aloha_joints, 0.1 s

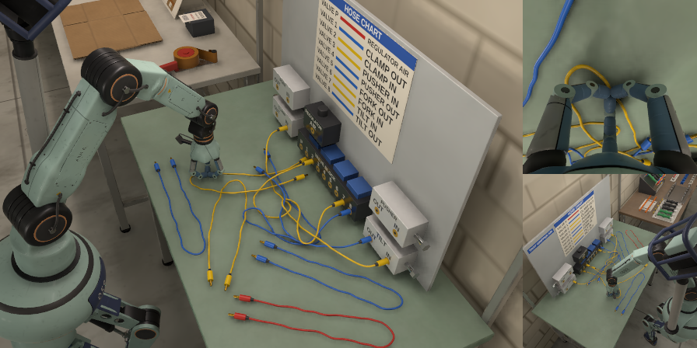R joints -44 29 105 -11 40 19, 329 340 1, 0 0 -100, 84 54 0, 2, tips 0 -8 134, 8 5 134, -9 5 134. Torso joints 220. Base. Camera 485 -798 1105, 1 72 -70, 100 -2 0
[-0.768, 0.500, 1.825, -0.188, 0.702, 0.335, 0.02, 0.000, -0.008, 0.134, 0.008, 0.005, 0.134, -0.009, 0.005, 0.134, 0.220, 0.000, 0.000, 0.000]

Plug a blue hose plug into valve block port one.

[-0.768, 0.486, 1.839, -0.180, 0.695, 0.328, 0.00, 0.000, -0.003, 0.130, 0.002, 0.001, 0.130, -0.003, 0.002, 0.130, 0.220, 0.000, 0.000, 0.000]
